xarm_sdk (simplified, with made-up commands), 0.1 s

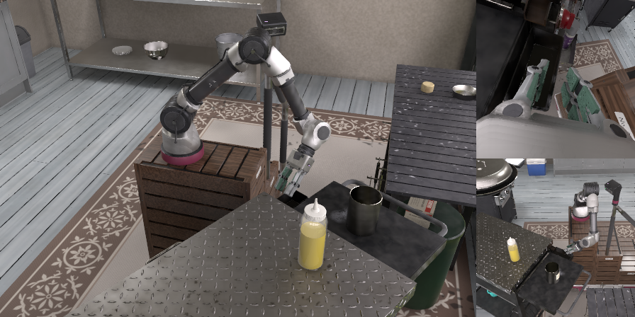R 389 388 874, 61 -34 -72, -49 -87 -1, 35. Camera 1775 657 1948, -79 -26 -56, -30 95 -2
arm.set_servo_cartesian([389.2, 388.1, 874.1, -179.3, -44.3, -30.1])
arm.set_gripper_position(267)

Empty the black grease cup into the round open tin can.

arm.set_servo_cartesian([397.7, 384.4, 849.3, -179.3, -44.2, -30.1])
arm.set_gripper_position(206)
